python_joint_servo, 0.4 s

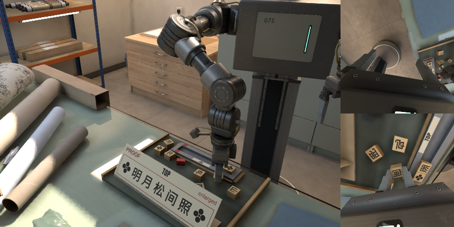R joints 95 12 -122 85 -60 8 65, 557 -135 52, 0 0 -100, -99 -15 0, 29. L joints 131 21 -127 125 -52 21 -136, 431 173 254, 0 0 -100, 58 -82 0, 110. Torso joints 686. Camera 1316 -33 678, -83 -29 -48, -33 94 0
right.servo_j([1.660, 0.205, -2.123, 1.480, -1.048, 0.133, 1.139])
right.gripper.move(0.029)
left.servo_j([2.294, 0.358, -2.215, 2.186, -0.912, 0.365, -2.372])
left.gripper.move(0.110)
torso.move(0.686)

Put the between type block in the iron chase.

right.servo_j([1.735, 0.227, -2.117, 1.557, -1.065, 0.165, 1.026])
right.gripper.move(0.020)
